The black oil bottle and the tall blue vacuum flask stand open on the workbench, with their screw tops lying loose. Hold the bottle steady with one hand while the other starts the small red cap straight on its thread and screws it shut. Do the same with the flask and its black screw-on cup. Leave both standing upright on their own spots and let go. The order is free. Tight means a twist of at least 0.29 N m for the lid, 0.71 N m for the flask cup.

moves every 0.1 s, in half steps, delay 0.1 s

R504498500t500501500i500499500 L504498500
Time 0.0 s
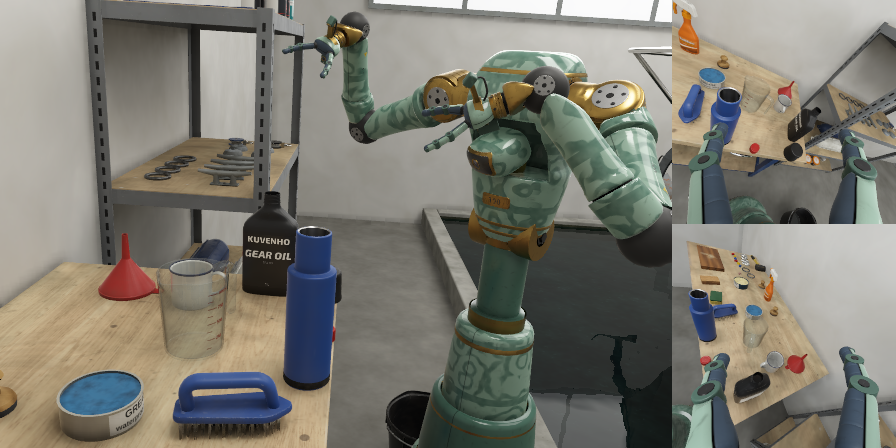C518 R484509548443545431418459541083t500451596i500549597e521546603 L537528467412541524505458591083t500550596i500451597e614556436

R502508501499500497500t500509500i500488500
R500522500500498496500t500512500
R496544499499496491500t500511500i500489500
R492568499497496484500t500508499i500490499
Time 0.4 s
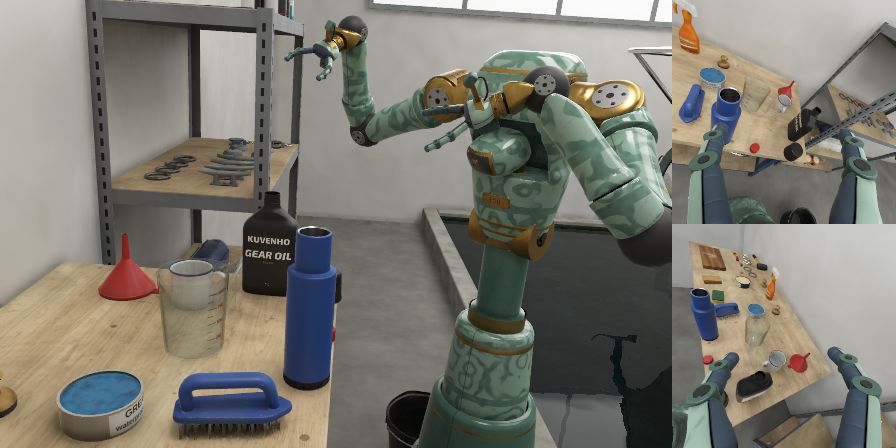C518 R484514548446547430416462540065t500462597i500537597e523550603 L538528467412541524505458591083t500550596i500451597e614556436

R487586500497494480500t500507500i500496500
R485598499498494478500i500496500
R486602497500494477500t500501501i500494500
R486602497502494477500t500511500i500474495
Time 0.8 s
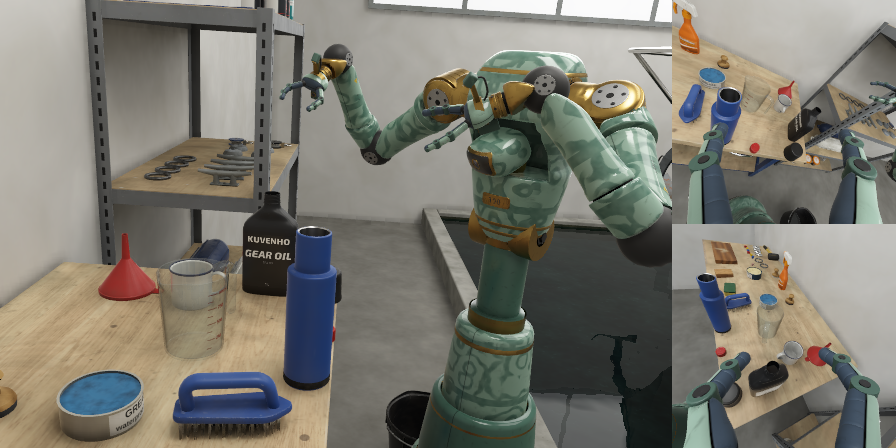C518 R480534547457553427410477536053t500468597i500531597e532561601 L538528467412541524505458591083t500550596i500451597e614556436

R485602499502496477500t500501500i500498500
R485602499502496477500t500501499
R487598500502496477500
R488592498503496480500
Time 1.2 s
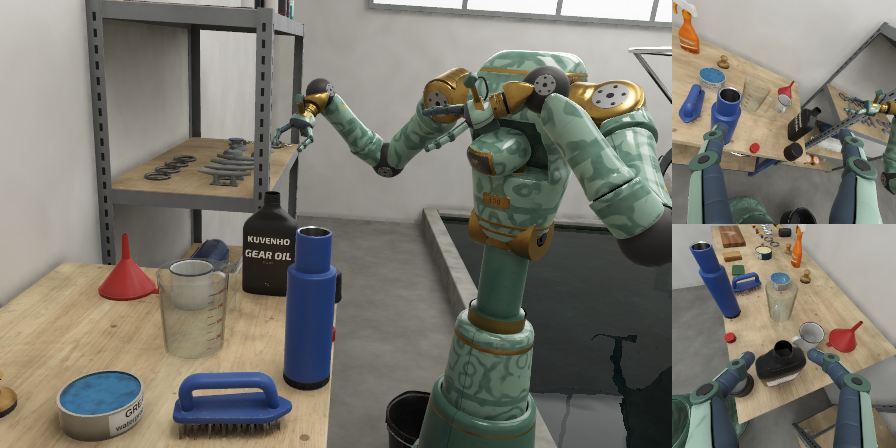C518 R477557547469561427406492533046t500471596i500527597e538566599 L538528467412541524505458591083t500550596i500451597e614556436

R490574498504498484500
R494550500502498490500 L502500501
R498526499502500494500
R502508501501500498500
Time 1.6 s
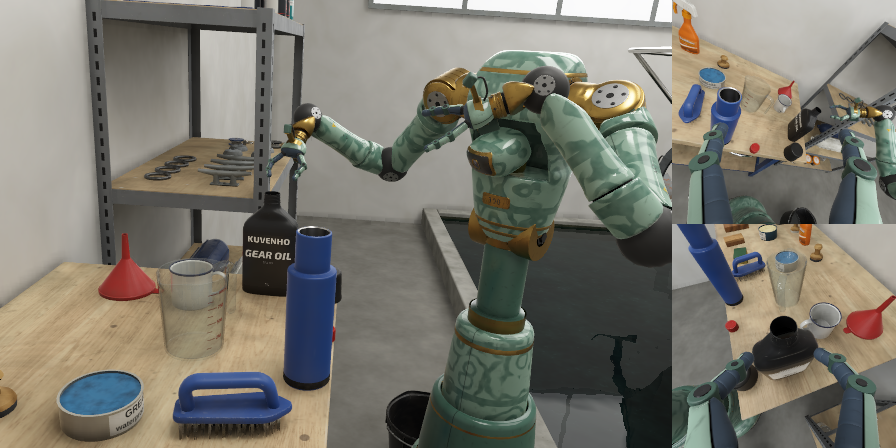C518 R475569547476564427405500532048t500470596i500529597e539568598 L537528467412541524505458591083t500550596i500451597e614556436

R504500501
hold
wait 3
R504496500
hold
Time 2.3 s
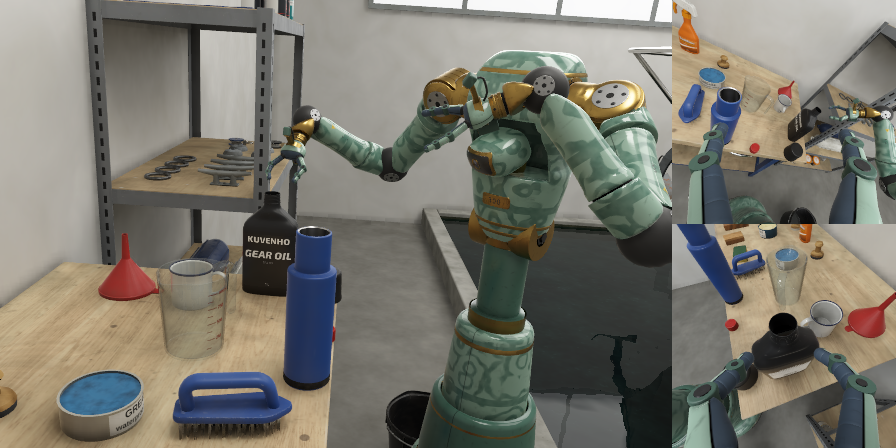C518 R475569547476564427405500532048t500470596i500529597e539568598 L537528467412541524505458591083t500550596i500451597e614556436

R504496501
hold
L504498501
R503500499
R500504494
R499510487
